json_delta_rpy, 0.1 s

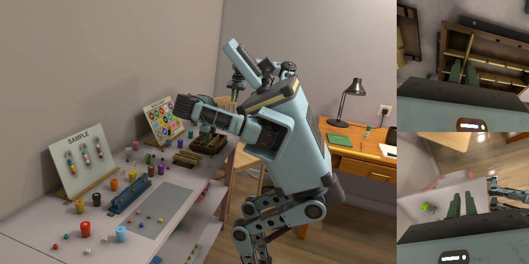R 380 -424 182, 1 -1 -100, -100 2 -1, 13. L 402 -3 26, -1 0 -100, -1 -100 0, 13. Base. Camera -43 1348 677, 32 -87 -38, -92 -37 8

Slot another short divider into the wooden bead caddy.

{"left": {"position": {"x": 0.4, "y": 0.1, "z": 3.9}}}
